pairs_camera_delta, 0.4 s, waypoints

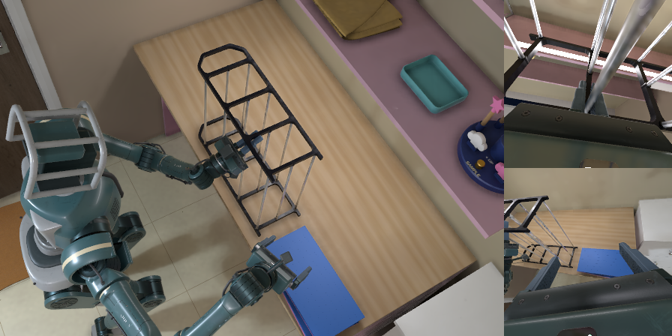R 95 223 1359, 51 -22 83, 73 62 -28, 110. L 15 -93 1584, 81 -58 -12, -50 -78 39, 10. Base. Camera 1728, 8 -49 -87

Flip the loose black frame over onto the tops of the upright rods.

R: position x=+0 y=-1 z=+1 grip=-40 | L: position x=+0 y=+1 z=+3 rotation rx=+0.1 ry=-0.1 rz=+0.0 grip=+15 | base forward=+1 left=+0 turn_left=+0.0
